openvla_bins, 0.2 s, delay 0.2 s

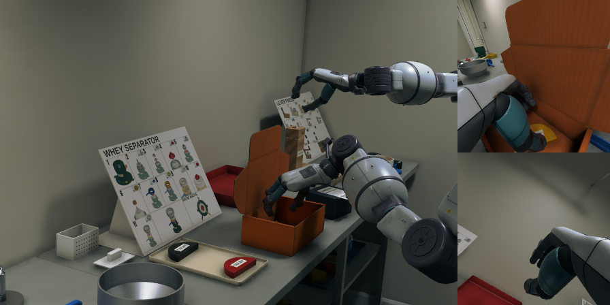R 243 -172 2022, -63 62 47, -62 -77 18, 36, tips 21 30 154, 30 86 154, 6 86 154. L 153 157 1779, -34 77 54, 86 3 51, 66, tips 22 -15 153, 30 -101 154, 6 -101 155. Base. Camera 645, 5 -97 -23

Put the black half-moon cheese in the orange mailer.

128 128 128 128 128 128 78 128 128 128 128 128 128 128 128 128 114 129 97 128 149 133 141 128 128 128 128 128 128 128 128 128 128 128 128
